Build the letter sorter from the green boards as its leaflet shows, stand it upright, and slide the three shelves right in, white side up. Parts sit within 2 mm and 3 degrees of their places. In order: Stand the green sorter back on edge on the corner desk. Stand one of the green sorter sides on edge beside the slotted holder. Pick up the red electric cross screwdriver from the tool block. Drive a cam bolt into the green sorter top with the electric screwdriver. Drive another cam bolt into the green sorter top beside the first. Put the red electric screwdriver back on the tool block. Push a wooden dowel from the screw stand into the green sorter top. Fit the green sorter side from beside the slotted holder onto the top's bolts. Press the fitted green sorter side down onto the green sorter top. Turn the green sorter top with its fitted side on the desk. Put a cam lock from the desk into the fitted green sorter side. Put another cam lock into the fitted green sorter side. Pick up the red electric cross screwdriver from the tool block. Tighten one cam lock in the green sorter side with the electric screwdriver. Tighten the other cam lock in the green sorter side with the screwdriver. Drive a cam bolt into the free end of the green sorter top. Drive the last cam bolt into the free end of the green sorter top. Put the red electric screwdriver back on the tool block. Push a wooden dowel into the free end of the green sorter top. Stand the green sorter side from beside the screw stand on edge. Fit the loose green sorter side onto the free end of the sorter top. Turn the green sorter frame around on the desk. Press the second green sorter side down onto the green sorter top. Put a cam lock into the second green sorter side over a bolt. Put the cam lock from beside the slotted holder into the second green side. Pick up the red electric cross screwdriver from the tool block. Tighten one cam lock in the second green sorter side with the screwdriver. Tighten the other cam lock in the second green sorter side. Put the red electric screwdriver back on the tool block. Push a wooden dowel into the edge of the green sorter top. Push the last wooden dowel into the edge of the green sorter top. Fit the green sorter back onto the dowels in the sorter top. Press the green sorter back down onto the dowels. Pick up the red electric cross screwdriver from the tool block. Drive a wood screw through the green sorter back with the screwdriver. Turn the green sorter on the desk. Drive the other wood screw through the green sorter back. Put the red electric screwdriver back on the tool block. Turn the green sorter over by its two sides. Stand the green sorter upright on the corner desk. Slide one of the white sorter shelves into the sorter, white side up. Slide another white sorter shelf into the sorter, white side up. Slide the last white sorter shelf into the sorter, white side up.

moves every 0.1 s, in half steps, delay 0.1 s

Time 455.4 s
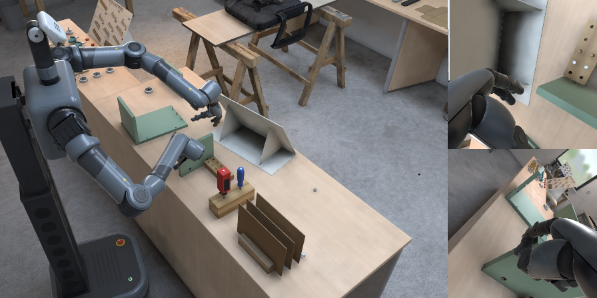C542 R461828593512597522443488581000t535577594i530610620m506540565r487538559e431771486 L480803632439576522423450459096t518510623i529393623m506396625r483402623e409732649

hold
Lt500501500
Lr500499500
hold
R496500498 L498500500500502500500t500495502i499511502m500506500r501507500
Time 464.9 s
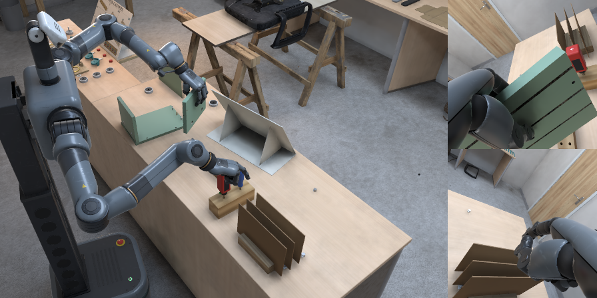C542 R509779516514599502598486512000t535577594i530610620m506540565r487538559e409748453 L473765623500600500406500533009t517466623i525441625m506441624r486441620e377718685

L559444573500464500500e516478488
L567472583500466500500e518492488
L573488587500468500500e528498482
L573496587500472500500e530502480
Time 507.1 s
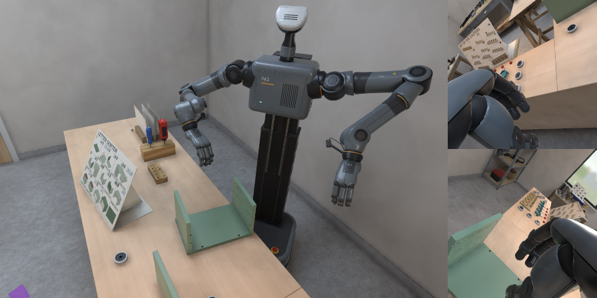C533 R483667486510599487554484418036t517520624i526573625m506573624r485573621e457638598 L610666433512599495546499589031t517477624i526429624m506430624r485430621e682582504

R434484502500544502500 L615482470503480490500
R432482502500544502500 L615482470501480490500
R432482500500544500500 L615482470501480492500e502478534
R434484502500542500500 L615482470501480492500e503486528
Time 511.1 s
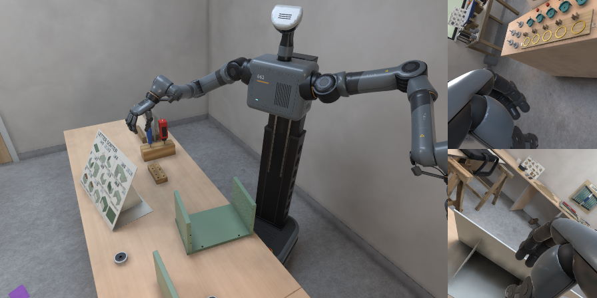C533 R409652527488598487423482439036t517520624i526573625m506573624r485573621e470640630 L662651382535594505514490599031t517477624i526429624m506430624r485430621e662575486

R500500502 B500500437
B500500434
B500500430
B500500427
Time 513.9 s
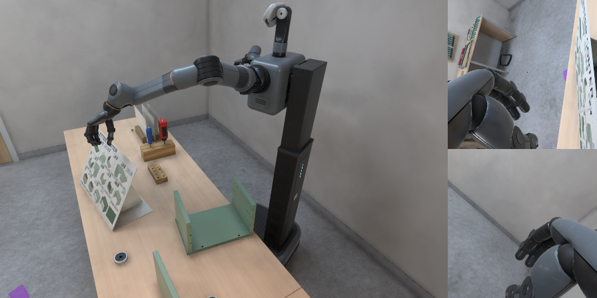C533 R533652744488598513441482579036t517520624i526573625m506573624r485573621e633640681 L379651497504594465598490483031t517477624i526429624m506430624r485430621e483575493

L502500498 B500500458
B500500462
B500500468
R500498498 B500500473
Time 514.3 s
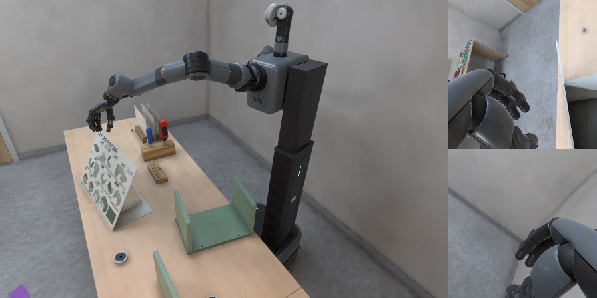C533 R555652749489598514452482586036t517520624i526573625m506573624r485573621e645640674 L371651522499594465595490471031t517477624i526429624m506430624r485430621e474575504

L500500498 B500500478
B500500483
R498500500 L500500496 B500500489
B500500495
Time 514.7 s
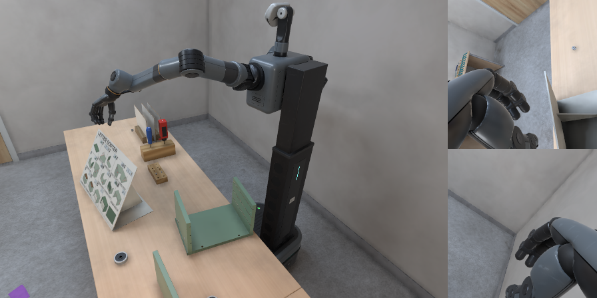C533 R565652749490598515457482589036t517520624i526573625m506573624r485573621e650640670 L368651534497594465593490465031t517477624i526429624m506430624r485430621e471575509

B502500499
B510500502
R498500500 B521500504
B531500507
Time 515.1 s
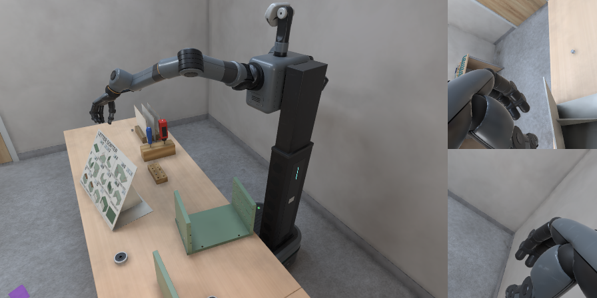C533 R564651751490598515458482589036t517520624i526573625m506573624r485573621e647640673 L367651536496594465593490465031t517477624i526429624m506430624r485430621e468575513

B540500509
B549500510
B556500511
B560501512
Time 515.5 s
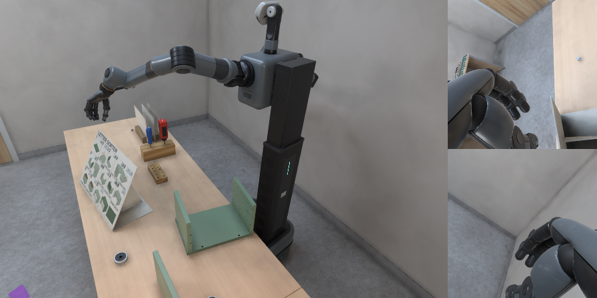C533 R550652763490598515456482588036t517520624i526573625m506573624r485573621e636640686 L356651545497594465594490467031t517477624i526429624m506430624r485430621e460575522

B564501514
B567501513
B567501511
B564501511
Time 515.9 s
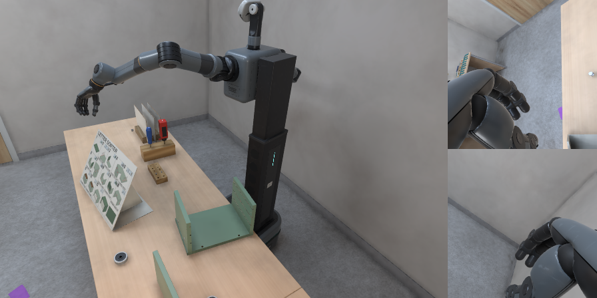C533 R524652783489598514452482586036t517520624i526573625m506573624r485573621e613640709 L339651557499594465595490470031t517477624i526429624m506430624r485430621e443575538

B560501511
B555500510
B548500508
L504498498 B539500507
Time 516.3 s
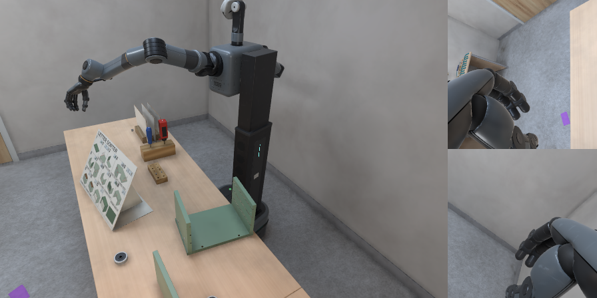C533 R496652803489598514449483584036t517520624i526573625m506573624r485573621e587640734 L320651571500594465596490474031t517477624i526429624m506430624r485430621e424575557

B530500507
B520500504
hold
hold
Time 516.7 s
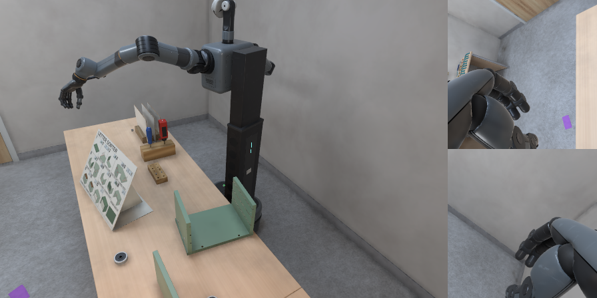C533 R485653811489598513448483584036t517520624i526573625m506573624r485573621e579640741 L313651576501594465596490475031t517477624i526429624m506430624r485430621e418575561

hold
hold
hold
hold
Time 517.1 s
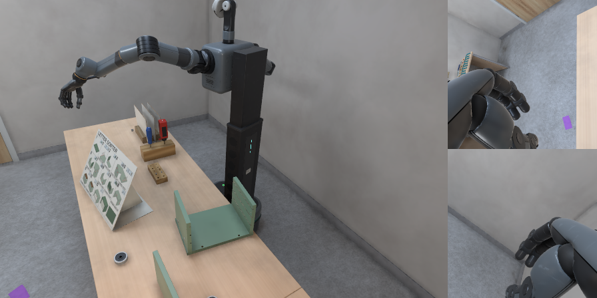C533 R486652810489598514448482584036t517520624i526573625m506573624r485573621e579640741 L313651575501594465596490475031t517477624i526429624m506430624r485430621e418575562

hold
hold
hold
hold
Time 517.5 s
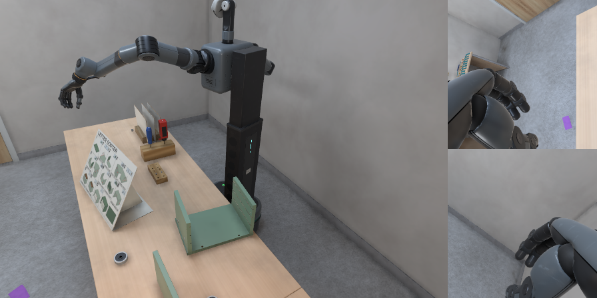C533 R486652810489598514448482584036t517520624i526573625m506573624r485573621e579640741 L313651575501594465596490475031t517477624i526429624m506430624r485430621e418575562

hold
Lt499502500i500497501m500502499
Lt499512502i501486503m500514490r501507497
Lt500525501i503474502m500522475r502526479
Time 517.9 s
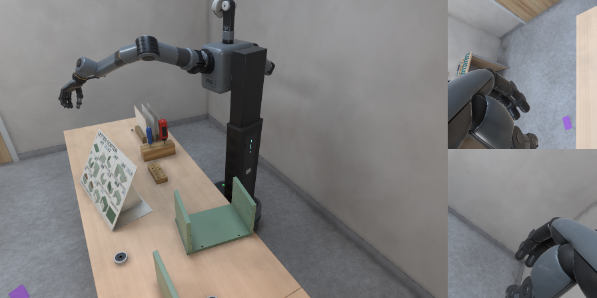C533 R486652810489598514448482584036t517520624i526573625m506573624r485573621e579640741 L313651576501594465596490475031t517477624i526429625m506430624r485430621e418575562

Lt501531498i503471498m500523459r502528462
Lt501525496i502480496m500512464r501518456
Lt500514497m500502480r500506471
Lm500500492r500501485
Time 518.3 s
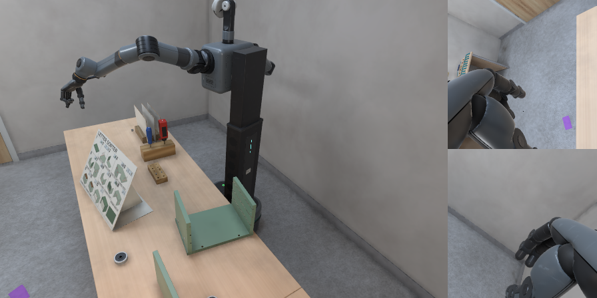C533 R486652810489598514448482584036t517520624i526573625m506573624r485573621e579640741 L313651575501594465596490475066t517510623i529398625m506456580r487459577e418575562

Lm500500497r500500493
Lt500498500i500501500
L500514502t500493502i499507501
L500532504t500488502i499511501
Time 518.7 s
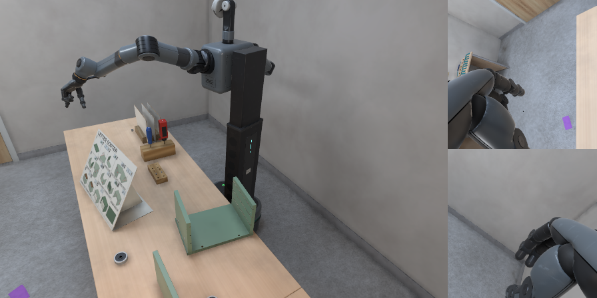C533 R486652810489598514448482584036t517520624i526573625m506573624r485573621e579640741 L313651575501594465596490475068t517512622i529399625m506456576r487460567e418575562

L501556508t500486499i499509499
L499576510t500487495
L500594514500502500500t500489490i500505493
L502602514t500488486i499509486
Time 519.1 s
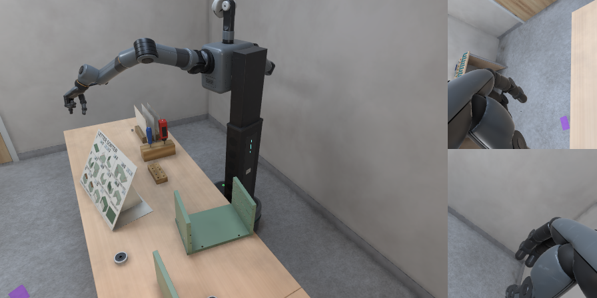C533 R486652810489598514448482584036t517520624i526573625m506573624r485573621e579640741 L313663577501594465596490475047t517496622i527411625m506456576r487460567e415578563

L502608514t500489489i499511485
L502606514500502502500t500489493i499510490
L502606516t500490498i499510497
L502606514500502500500t500495499i499507499
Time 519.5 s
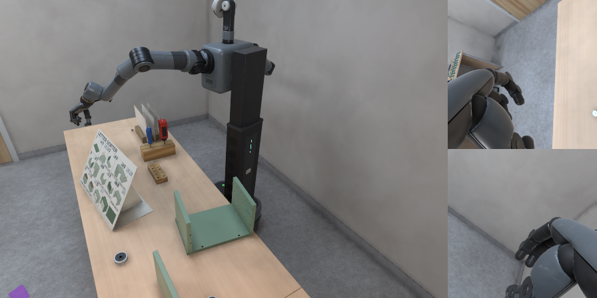C533 R486652810489598514448482584036t517520624i526573625m506573624r485573621e579640741 L313689581500594465596490474024t517481608i527425609m506456576r487460567e407593567

L500604514t500498500i499505500
L500604514i500503500
L501598512
L501584512500502502500t500498500e491566527
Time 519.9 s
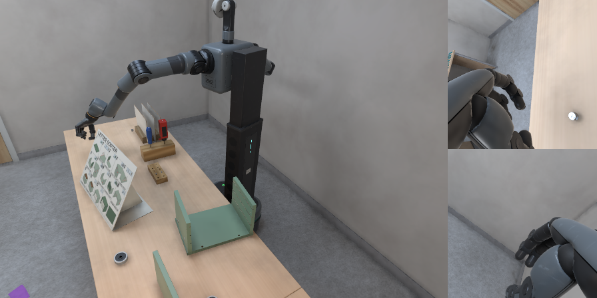C533 R486652810489598514448482584036t517520624i526573625m506573624r485573621e579640741 L313709583501593465596489473017t517477608i526431609m506456576r487460567e403606571

L501562508i500504498m500500499
L499540506t500499500i500501500
L500522502t500499500
hold
